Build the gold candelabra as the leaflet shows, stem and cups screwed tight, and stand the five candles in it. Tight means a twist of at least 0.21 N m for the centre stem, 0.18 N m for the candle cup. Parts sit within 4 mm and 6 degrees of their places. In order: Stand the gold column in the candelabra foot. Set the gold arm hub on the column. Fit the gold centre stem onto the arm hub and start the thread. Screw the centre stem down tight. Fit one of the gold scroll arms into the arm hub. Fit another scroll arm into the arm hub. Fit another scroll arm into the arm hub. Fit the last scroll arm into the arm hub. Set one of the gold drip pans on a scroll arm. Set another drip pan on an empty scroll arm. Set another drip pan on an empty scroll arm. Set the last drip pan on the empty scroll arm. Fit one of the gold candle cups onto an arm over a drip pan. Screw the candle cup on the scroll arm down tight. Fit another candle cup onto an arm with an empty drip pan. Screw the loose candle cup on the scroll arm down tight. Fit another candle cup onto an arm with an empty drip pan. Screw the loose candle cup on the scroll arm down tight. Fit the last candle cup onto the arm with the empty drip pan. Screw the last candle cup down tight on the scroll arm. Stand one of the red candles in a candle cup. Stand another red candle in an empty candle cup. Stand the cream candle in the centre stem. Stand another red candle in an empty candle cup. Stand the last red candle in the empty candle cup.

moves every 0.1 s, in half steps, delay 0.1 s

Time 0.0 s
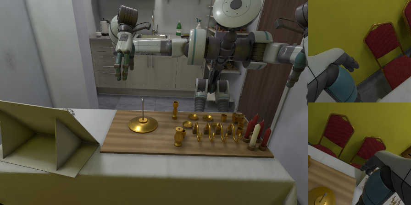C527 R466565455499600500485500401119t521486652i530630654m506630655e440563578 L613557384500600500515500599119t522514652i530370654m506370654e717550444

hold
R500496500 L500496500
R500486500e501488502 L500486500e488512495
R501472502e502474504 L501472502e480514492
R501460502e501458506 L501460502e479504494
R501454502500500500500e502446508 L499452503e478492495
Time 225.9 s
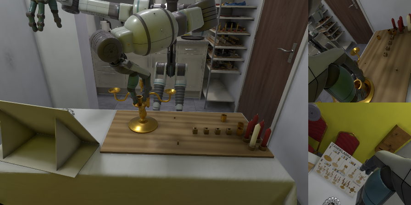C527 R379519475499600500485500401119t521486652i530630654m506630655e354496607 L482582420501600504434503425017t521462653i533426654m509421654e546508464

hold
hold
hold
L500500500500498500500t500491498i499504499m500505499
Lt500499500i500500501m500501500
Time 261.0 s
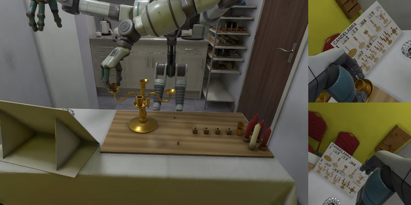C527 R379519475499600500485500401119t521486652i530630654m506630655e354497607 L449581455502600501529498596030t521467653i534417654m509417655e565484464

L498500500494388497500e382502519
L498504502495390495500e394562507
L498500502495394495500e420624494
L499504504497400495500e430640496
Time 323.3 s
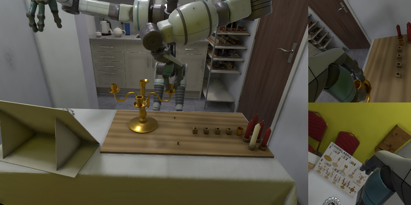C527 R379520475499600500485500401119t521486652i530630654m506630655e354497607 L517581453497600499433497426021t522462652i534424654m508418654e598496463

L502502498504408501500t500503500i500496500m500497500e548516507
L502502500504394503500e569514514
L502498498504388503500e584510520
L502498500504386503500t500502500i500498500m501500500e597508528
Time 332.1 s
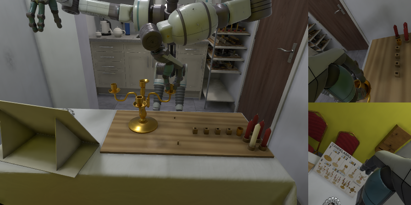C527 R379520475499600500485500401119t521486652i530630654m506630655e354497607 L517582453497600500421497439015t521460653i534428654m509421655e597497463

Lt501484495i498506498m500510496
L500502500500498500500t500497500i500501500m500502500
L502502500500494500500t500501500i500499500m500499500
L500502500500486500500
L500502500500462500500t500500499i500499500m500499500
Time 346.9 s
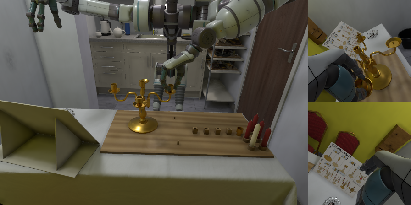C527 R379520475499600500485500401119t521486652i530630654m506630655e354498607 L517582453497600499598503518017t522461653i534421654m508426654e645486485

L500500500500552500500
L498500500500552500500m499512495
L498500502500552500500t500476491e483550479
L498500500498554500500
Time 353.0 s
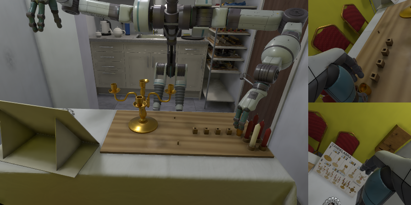C527 R379520475499600500485500401119t521486652i530630654m506630655e354498607 L601623435500600500565500576035t521469653i534414655m509414654e686517530

L500534498t500496500i500505500m500505500
L500522500i500505500
L500510500t500496500i500505500m500505500
Lt500496500i500505500m500505500
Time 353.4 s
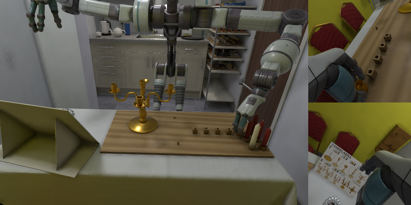C527 R379520475499600500485500401119t521486652i530630654m506630655e354498607 L601628435500600500565500576024t522465653i534420655m509420654e685518528

Lt500496500i500505500m500505500
Lt500496500i500499500m500505500
Lt500495499i499503499m500502499
Lt501485496i498508498m500506497
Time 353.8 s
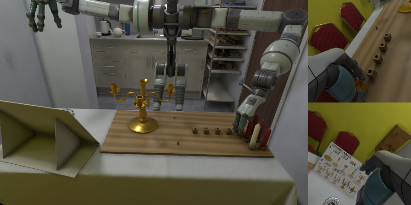C527 R379520475499600500485500401119t521486652i530630654m506630655e354498607 L601628435500600500565500576020t522463654i534422655m509423655e685518528

Lt502481494i498511497m500508496
hold
Lt501481494i499511496m499510496
Lt501481494
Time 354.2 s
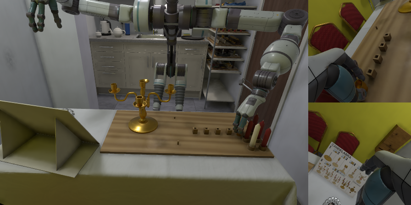C527 R379520475499600500485500401119t521486652i530630654m506630655e354498607 L601628435500600500565500576017t522461653i534423655m509423654e685518528

Lt501480494i498512497
L500490500t502479493i498511497m500510496
L498472500
L489448505500498500500t502478493m500511496
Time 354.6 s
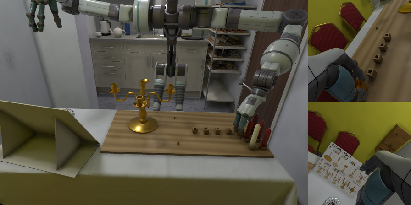C527 R379520474499600500485500401119t521486652i530630654m506630655e354498607 L601626435500600500565500576017t522461653i534424655m508424654e685518529

L474422510500496500500i498512496
L457404518500492500500t502475491i497513495m500513494
L440396526500486500500t502474491
L424398533500480500500m499513494
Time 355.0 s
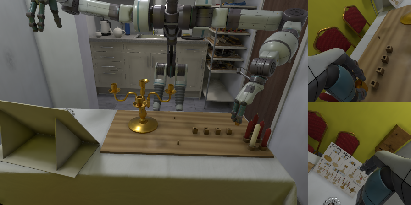C527 R379520475499600500485500401119t521486652i530630654m506630655e354498607 L594609438500600500561500579016t522461653i534425654m509424654e687516533

L416402536500474500500
L412408538500470500500e485476467
L409410539500468500500
L407412541500466500500
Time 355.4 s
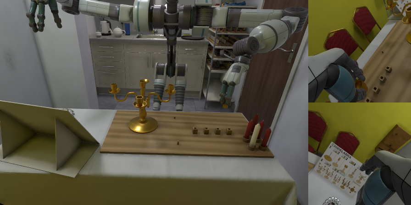C527 R379520475499600500485500401119t521486652i530630654m506630655e354497607 L577590446500600499544501590016t521461653i534425654m508424654e685512528

L405416543500464500500
L403418543500464500500e443456407
L401420542500466500500e430446397
L401422544500466500500e411438388
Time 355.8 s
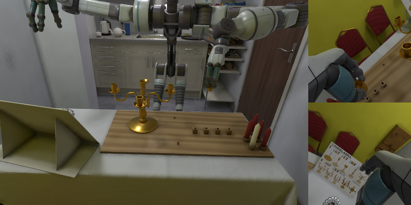C527 R379520475499600500485500401119t521486652i530630654m506630655e354497607 L555571455499600498517502598016t521461653i534425654m508424654e675504512

L399424544500464500500e392438383
L397424544500464500500e375426385
L394428545502466498500e359424389
L394432547502466498500e347422399
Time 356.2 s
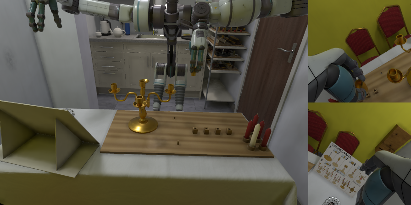C527 R379520475499600500485500401119t521486652i530630654m506630655e354497607 L535556464499600498493502600016t521461653i534425654m508424654e652491490

L392434549500466498500e333420411
L390440551500464498500e323422424
L385444552502464500500e318414445
L381456551502464500500e313400469
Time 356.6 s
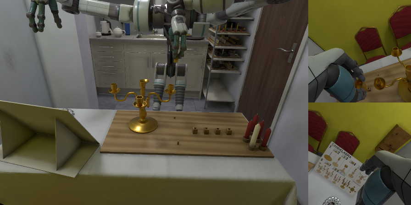C527 R379520474499600500485500401119t521486652i530630654m506630655e354497607 L514544474498600497468503595016t521461653i534425654m508424654e619475475

L381470553502466500500e307396492
L383498554500466498500e308388515
L392530551500468500500e315418522
L411570542500470500500e340478505
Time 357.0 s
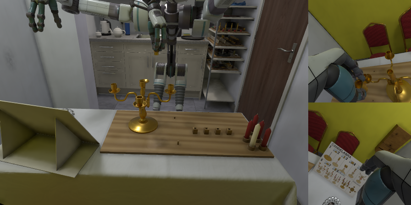C527 R379520475499600500485500401119t521486652i530630654m506630655e354496607 L491546485500600496447503585016t521461653i534425654m508424654e582455476

L437600529502476502500e375538484
L463610517502484502500e410558477
L483600508500490502500
L493580505500494502500
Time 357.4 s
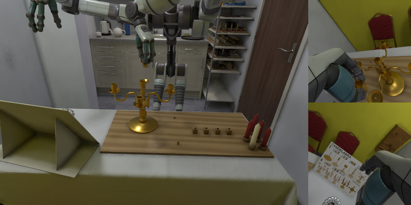C527 R379520474499600500485500401119t521486652i530630654m506630655e354497607 L484565488500600496438503579016t521461653i534425654m508424654e561464472

L497562504
L499542504
L500522502500500500500
hold
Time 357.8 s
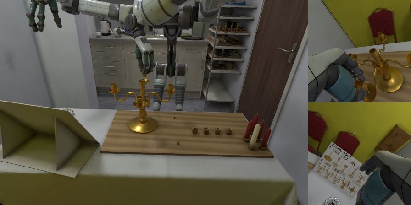C527 R379520475499600500485500401119t521486652i530630654m506630655e354497607 L484574488499600496437502578016t521461653i534425654m508424654e557470470

hold
hold
L500498500
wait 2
L498498500
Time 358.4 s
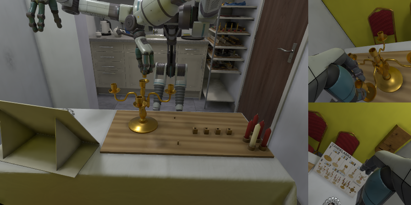C527 R379520475499600500485500401119t521486652i530630654m506630655e354497607 L484574488499600496437502578016t521461653i534425654m508424654e557470470

hold
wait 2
L500502500
L500506500498500500500
L500508502
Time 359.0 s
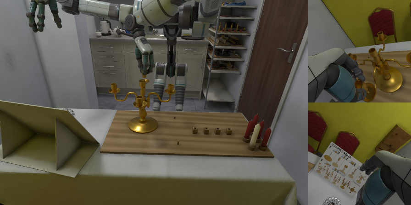C527 R379520475499600500485500401119t521486652i530630654m506630655e354497607 L483574488499600496437502578016t521461653i534425654m508424654e557470470

L498510502498500498500
L498510502
L498510502
L500510500
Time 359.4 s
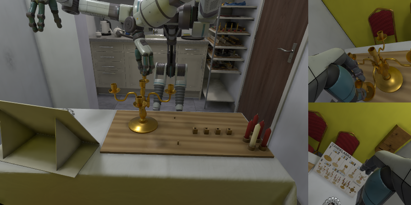C527 R379520475499600500485500401119t521486652i530630654m506630655e354497607 L483577488500600495437504578016t521461653i534425654m508424654e555472470

L500510500
L500510500e494500501
L500510500
L500510500
